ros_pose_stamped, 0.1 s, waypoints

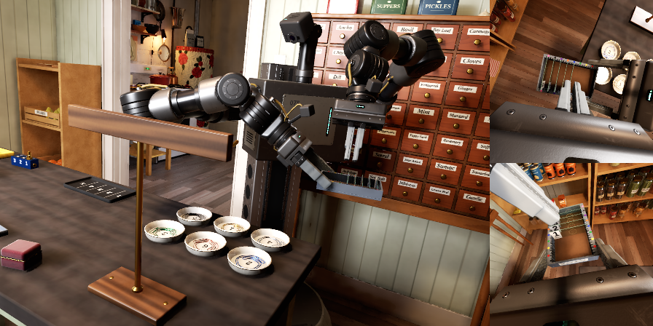R 552 -162 168, 47 67 -58, 82 -58 0, 86. L 563 -115 222, 34 -24 -91, -57 -82 0, 6. Camera 1209 -581 378, -92 31 -25, 30 95 10
right_pose: {position: {x: 0.5515, y: -0.1619, z: 0.1684}, orientation: {x: -0.788, y: -0.409, z: -0.409, w: 0.211}}
right_gripper: {position: 0.0858}
left_pose: {position: {x: 0.5632, y: -0.1154, z: 0.2217}, orientation: {x: 0.931, y: -0.294, z: 0.205, w: 0.065}}
left_gripper: {position: 0.0061}

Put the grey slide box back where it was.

right_pose: {position: {x: 0.5522, y: -0.1685, z: 0.1660}, orientation: {x: -0.786, y: -0.409, z: -0.411, w: 0.212}}
right_gripper: {position: 0.0761}
left_pose: {position: {x: 0.5624, y: -0.1107, z: 0.2245}, orientation: {x: 0.931, y: -0.294, z: 0.208, w: 0.066}}
left_gripper: {position: 0.0081}
